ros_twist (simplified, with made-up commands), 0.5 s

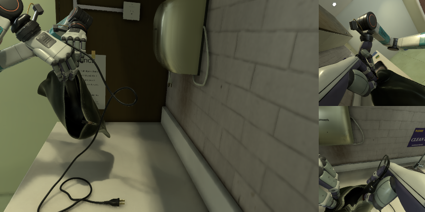R 361 -413 369, 37 41 -83, 63 -77 -10, 23, tips 12 25 123, 25 62 123, 2 64 124, -12 54 120, -27 55 107. L 378 -321 382, -12 -29 -95, 36 88 -32, 0, tips 14 -43 122, 22 -51 120, 4 -50 124, -13 -48 120, -28 -50 106. Camera 221 -1166 497, 51 81 -28, 86 -51 8

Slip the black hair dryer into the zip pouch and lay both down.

right_twist: {linear: {x: 0.010, y: -0.026, z: 0.049}, angular: {x: -0.17, y: -0.08, z: 0.04}}
right_gripper: {position: 0.008}
right_thumb: {thumb_x: 0.000, thumb_y: 0.000, thumb_z: 0.000}
right_index: {index_x: 0.000, index_y: 0.000, index_z: 0.000}
right_middle: {middle_x: 0.000, middle_y: 0.000, middle_z: 0.000}
right_ring: {ring_x: 0.000, ring_y: 0.000, ring_z: 0.000}
right_little: {little_x: 0.000, little_y: 0.000, little_z: 0.000}
left_twist: {linear: {x: 0.000, y: 0.000, z: 0.000}, angular: {x: 0.00, y: 0.00, z: 0.00}}
left_gripper: {position: 0.000}
left_thumb: {thumb_x: 0.000, thumb_y: 0.000, thumb_z: 0.000}
left_index: {index_x: 0.000, index_y: 0.000, index_z: 0.000}
left_middle: {middle_x: 0.000, middle_y: 0.000, middle_z: 0.000}
left_ring: {ring_x: 0.000, ring_y: 0.000, ring_z: 0.000}
left_little: {little_x: 0.000, little_y: 0.000, little_z: 0.000}
